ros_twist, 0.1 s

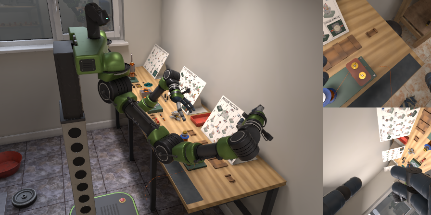R 529 -617 561, 49 80 -34, -61 4 -79, 37, tips 0 -28 146, 12 26 147, -12 26 147. L 482 -185 351, 40 -49 -78, -68 -72 11, 125, tips 0 71 146, 12 -71 147, -12 -70 147. Base. Camera -110 -1357 1074, 31 83 -47, 94 -34 3

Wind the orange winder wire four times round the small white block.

right_twist: {linear: {x: 0.000, y: 0.000, z: 0.000}, angular: {x: 0.00, y: 0.00, z: 0.00}}
right_gripper: {position: 0.049}
right_thumb: {thumb_x: 0.000, thumb_y: 0.000, thumb_z: 0.000}
right_index: {index_x: 0.000, index_y: 0.000, index_z: 0.000}
right_middle: {middle_x: 0.000, middle_y: 0.000, middle_z: 0.000}
left_twist: {linear: {x: 0.000, y: 0.000, z: 0.000}, angular: {x: 0.00, y: 0.00, z: 0.00}}
left_gripper: {position: 0.124}
left_thumb: {thumb_x: 0.000, thumb_y: 0.000, thumb_z: 0.000}
left_index: {index_x: 0.000, index_y: 0.000, index_z: 0.000}
left_middle: {middle_x: 0.000, middle_y: 0.000, middle_z: 0.000}
cmd_vel: {linear: {x: 0.000, y: 0.000}, angular: {z: 0.00}}
